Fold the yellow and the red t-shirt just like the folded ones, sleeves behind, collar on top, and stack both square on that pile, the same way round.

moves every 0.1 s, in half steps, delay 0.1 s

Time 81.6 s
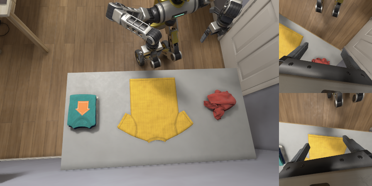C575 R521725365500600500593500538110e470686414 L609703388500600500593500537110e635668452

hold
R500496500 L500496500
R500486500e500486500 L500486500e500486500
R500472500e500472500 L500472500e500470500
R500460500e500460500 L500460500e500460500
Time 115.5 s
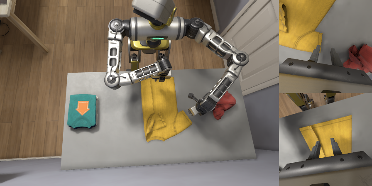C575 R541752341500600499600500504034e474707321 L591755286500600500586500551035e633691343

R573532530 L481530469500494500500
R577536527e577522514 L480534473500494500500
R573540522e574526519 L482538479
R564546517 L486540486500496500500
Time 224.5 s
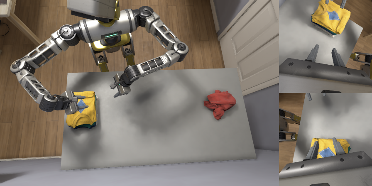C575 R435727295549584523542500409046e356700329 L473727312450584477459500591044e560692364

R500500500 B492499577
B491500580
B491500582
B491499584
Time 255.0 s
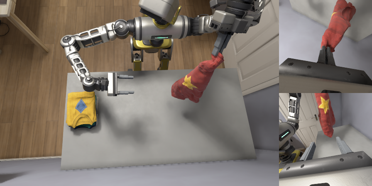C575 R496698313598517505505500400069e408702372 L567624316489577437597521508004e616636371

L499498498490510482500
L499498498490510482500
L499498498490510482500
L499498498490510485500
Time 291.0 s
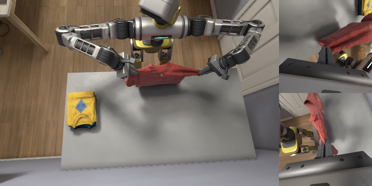C575 R501697326560580501505497400003e413677366 L591712332450586494422457546003e662685389

R501534455495500507500 L502534456501492492500
R501534455495502507500 L502534456501492492500
R501536455497502505500 L502536456499492490500
R501536455497500505500e513494478 L502536456499492490500
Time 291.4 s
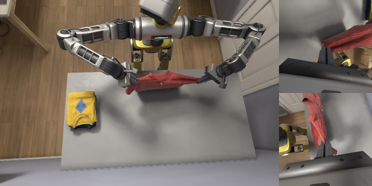C575 R501705317556583498505494400003e416676361 L592720323456589492417462541003e660684382

R501536455494500505500e515492480 L502536456501492492500
R502536456494502505500 L504536458501492492500
R502538456495502507500 L502538459501492492500e487492469
R501538455495500507500 L502538459501492492500e486488470
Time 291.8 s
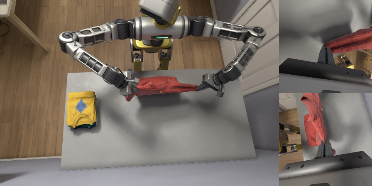C575 R502713307553585495504491400003e419675356 L592728314462592491413467536003e657682375

R500538456494500505500 L502538459499494490500
R501540457494502505500 L502536459498494491500
R501538457495502507500 L503536461499492493500
R502538459494500505500 L503538461499492493500
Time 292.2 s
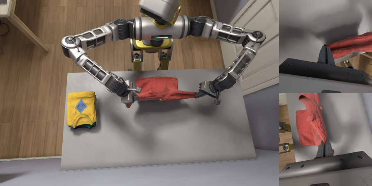C575 R502721298549587491504488401003e423676351 L593736305468594489409473532003e653681368

R502540459494500505500 L502538462499494493500
R501540457493502504500 L500536463499494493500
R501540457493502504500 L502536465500494494500
R501540457493502504500 L503536466500494494500
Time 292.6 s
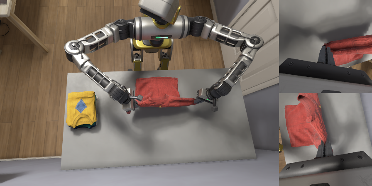C575 R503730289546588487504483402003e427678346 L593744297473595487406477527003e649682361

R502540459493500504500 L503536466499494493500
R502540462493500504500 L503536466498494494500
R502536465494502502500e517504483 L503534469498494494500
R500532469495502504500 L502528475499496496500
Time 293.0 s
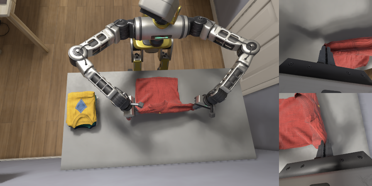C575 R503739280543588483505479402003e431680341 L594752290478596486405481523003e645684355

R501524476 L500520482500498497500
R500518484497500503500 L501514486500498497500
L502508493
R499502498
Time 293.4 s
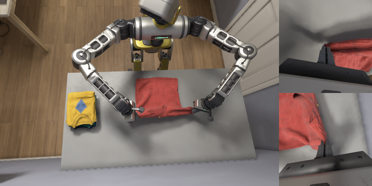C575 R503743275542589481505477403003e433681339 L594756286480597486404483521003e643686353

hold
hold
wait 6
R500504494 L500502497
R502508490 L500506494502498499500
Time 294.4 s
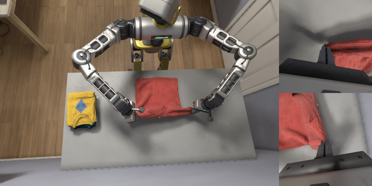C575 R503744275541589480505476403003e433682339 L594756286480597486404483521003e643686353

R503516485 L501510489
R503520482497500500500 L504514486504498499500
R505526478496502501500 L504516483506498498500
R504528473497502503500 L503518482506498498500
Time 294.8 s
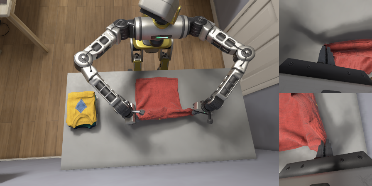C575 R504748271541589479504475403003e435684336 L594759283481597488403484519003e641687350

R504530473 L503518482506498498500
R504530473497500503500 L506518482506498498500
R505530475 L506518482506498498500
R505528472497500503500 L506518482507498499500
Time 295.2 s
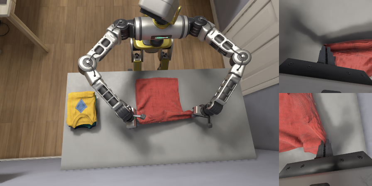C575 R505754266540589478504474404003e440687333 L595763279482598492403484518003e636690345

R505530472 L506518482507498499500
R504530473497502500500 L506518482507498499500
R505530475 L506518482509498498500
R505530475 L506518485510500499500
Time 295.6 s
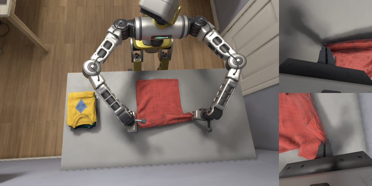C575 R506761260539589476504473404003e444692329 L596766275483599498403483515003e631693341

R507530474 L506518485510500499500
R505530475 L506518485510498499500
R502526477 L504516486510498499500
R503524482 L504514489508500501500
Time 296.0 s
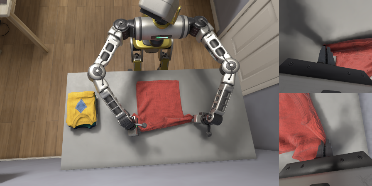C575 R507767255539589476504473404003e449697327 L597770272483598506403482513003e624698337

R503518485 L504510492506500500500
R502514490 L503506495504500499500
R500504494498500501500
hold
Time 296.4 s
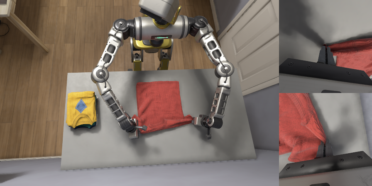C575 R508770252539589476504472404003e452700326 L598772271483598509403482513003e620700335

R500500500
hold
hold
hold
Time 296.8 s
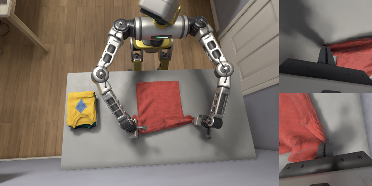C575 R508770252539589476504472404003e452699326 L598772271483598509403482513003e620700335

hold
hold
hold
hold
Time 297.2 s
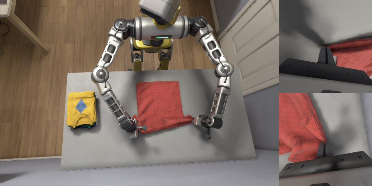C575 R508770252539589476504472404003e452699326 L598772271483598509403482513003e620700335

hold
hold
L500502500
hold
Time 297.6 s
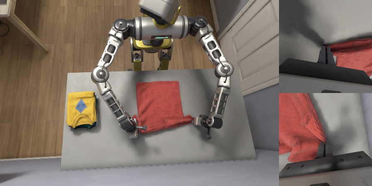C575 R508770252539589476504472404003e452699326 L598772271483598509403482513003e620700335

hold
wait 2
R503502497 L496502498501500502500
R505506496501500502506 L491504495501500502510
R503506495 L492504494500500500506
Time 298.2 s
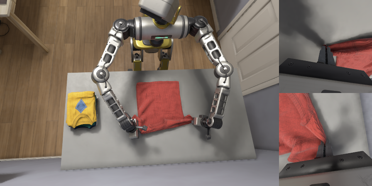C575 R508770252538589476504472404008e453700325 L597772271482598510403481513003e619701334

R502502493497498500514 L496502495500500500518
R502498490 L502498496
R501498486494500500505 L505496496497498500518
R501496483493500501500 L507494496494498500500
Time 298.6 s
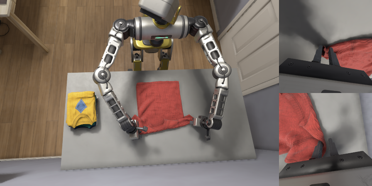C575 R508771250539588474505470405027e454701325 L597772270482598509403481513027e618701334

R500494479492500499500 L509490495493496498500
R501492473489500499500 L509484492489496496500
R500494472489500499503 L511478491488496495503
R499490474487500500500 L511474491489494496500
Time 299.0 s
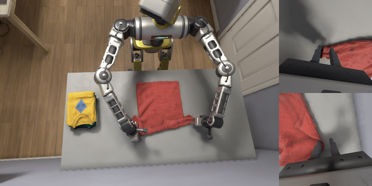C575 R509769245539586468505463407030e456702324 L599769268484599501402484511030e623698336

R499488480489500499500 L508472494489494496500
R497482490 L505470496489494496500e519468510
R495480497502500499503 L500468497490496498503
R496474501506500500500 L497468497493496498500
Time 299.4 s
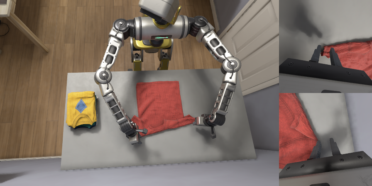C575 R508766242540585464504459409033e456701324 L600762267487599493401487508033e627692339

R495470504506500500500 L496468498493496498500
R495462507506500500500 L496464498490496498500
R492460509506502500503 L496460501490496498500
R493458511506502500500 L493464501493496498500
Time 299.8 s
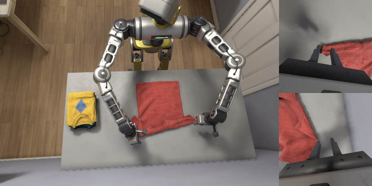C575 R507758243539586468504463407036e454696325 L599755267489598486401489506033e629687341

R493464511506500500500 L493468501494496500503
R495470509e493476504 L493474501496496498500
R496480508503500500500 L496482501
R498488504 L496492501499500498500
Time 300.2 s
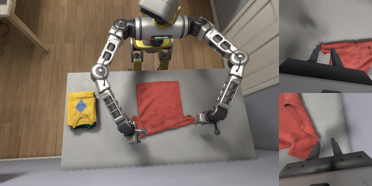C575 R506752245539587470504466406036e453692326 L598749267490598483400491504036e630683342

hold
L500500500
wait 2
R500500500500498503500 L496500501500504500500
R500500503500496503500 L490500501500508500500
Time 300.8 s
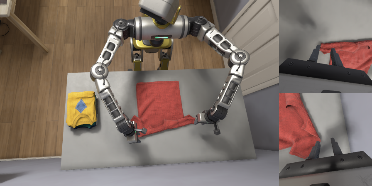C575 R506751245539587470504466406036e453691326 L597749267491598483400491504036e630683342

R497500505501494504500 L483502501500514497500
R494500508501492507500 L479502502502520496500
R494500508499490508500 L475502505503526495500
R494500508501488510500 L473502505502528493500
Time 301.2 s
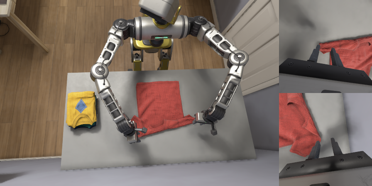C575 R505751247536589472510467406036e453691326 L594749268490598484402493516036e628683341

R492500509502488509500 L470504504502530493500
R492500509502488509500 L470504504503530495503
R491500511501490510500 L470504504502528496500
R491500511501490510500 L471506503500528494500
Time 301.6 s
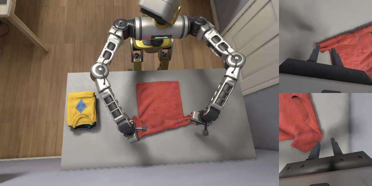C575 R503751249533592476521469407036e453690326 L587750269492599488407497537039e624684338

R489498512501488510500 L471508503502528493500
R489500512501488510500 L471508503502528493500
R490500513501488510500 L470508504503530495500
R490500513502488509500 L471508503503530495500
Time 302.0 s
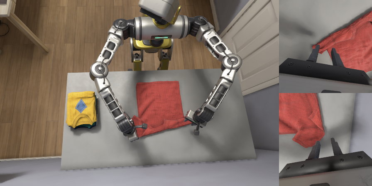C575 R501751251528594479531470410036e453688326 L581752269495599491417501556039e619685336

R489500512502490509500 L471508503500528494500
R489500512501490510500 L471508503500528494500
R489500515501488510500 L471508503503530495500
R489500515501488510500 L471508503503530495500
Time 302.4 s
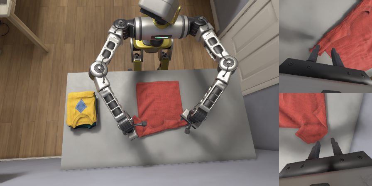C575 R499751254522596482540474412036e452687327 L575753270497600493431503572039e614686333

R488502513501488510500 L470510502500528494500
R489500515503486510500 L471510503502528496500
R489500515506484510500 L469510503503528497500
R487500516506482510500 L466510503504530499500
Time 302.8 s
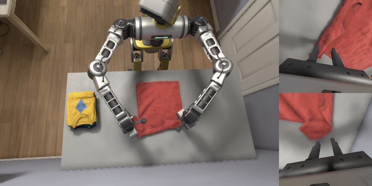C575 R496751257517597485550478416036e451686327 L569755271499600496448503585039e609688332

R486500517506480510500 L461512504504530499500
R484500519507480512500 L461514504506528500500
R484500519507480512500 L463516502506528500500
R484500519507480512500 L466520503506530500500
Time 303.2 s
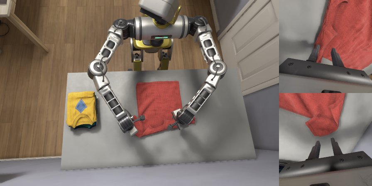C575 R493751261510599492563487424036e452685327 L561758271499600500468500595039e601691330

R484502519507480512500 L471522503504530499500
R485502520507480512500 L477526504503528500500
R485500520506482510500 L487528500503524500500
R486500517506484508500 L493530501503518500500
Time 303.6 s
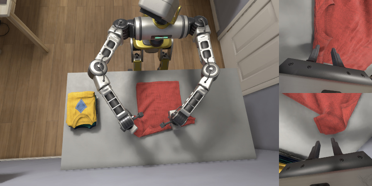C575 R490751265503600498575497433036e452684327 L555763272499600503489497599039e595695329

R489500512504488505500 L497532500503510500500
R494500508501492502500 L500532500500504500500
L500520500
hold
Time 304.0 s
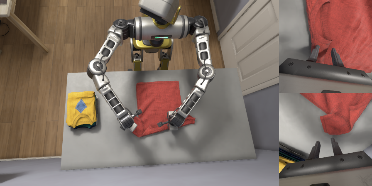C575 R488751267500600500580500440036e450684328 L555769272500600504495496600039e594699329

R500500500
hold
L502502499
L502512499
L502522499
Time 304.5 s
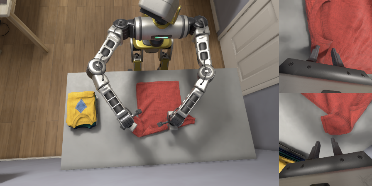C575 R488751267500600500580500440036e450684328 L555771272500600504495496600039e594699329

L500524500
L500518500
L500512500
L500508500
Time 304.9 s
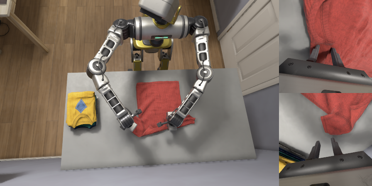C575 R488751267500600500580500440036e450684328 L555775272500600504495496600039e593702329

L500504497
L500502494500500500494
L500502494
L500502494500500500489
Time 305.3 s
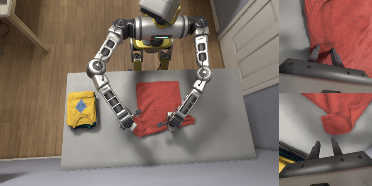C575 R488751267500600500580500440036e450684328 L555775271500600503495497600033e592702329

L500502494
L499502493500500500493
L501502492
L500502494500500500493
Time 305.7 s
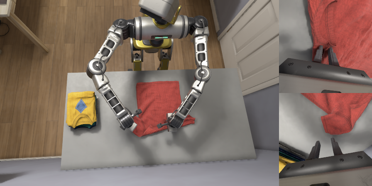C575 R488751267500600500580500440036e450684328 L555775269500600503495497600019e590703329

L500502494
L500502494502500499496
R500500500 L501502492
L500502494500500500500
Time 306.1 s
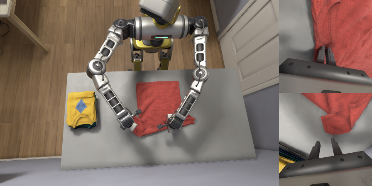C575 R488751267500600500580500440036e450684328 L555775268500600504495496600007e587704329

L502502496
L500502497500500500495
hold
hold
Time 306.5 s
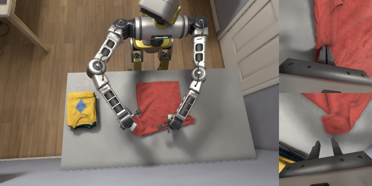C575 R488751267500600500580500440036e450684328 L555775268500600504495496600003e586705329

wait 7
L500496497497500500500
L500488494
L502480490494502500500
L501474489493502501500
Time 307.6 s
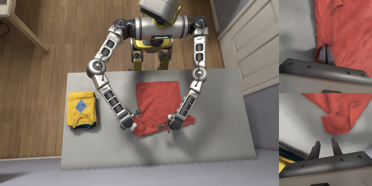C575 R488751267500600500580500440036e450684328 L555773267500600502495498600003e587703329

L503474487491498502500
L503476485490496503500
L504480483488498505500
L504482483488496507500
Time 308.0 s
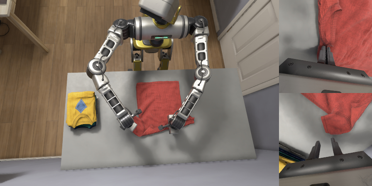C575 R488751267500600500580500440036e450684328 L556768264499600495494505600003e592699329

L506486482488496507500
L506488482488496507500
L507490481488496507500
Re502500499 L507492481491496508500e517490501
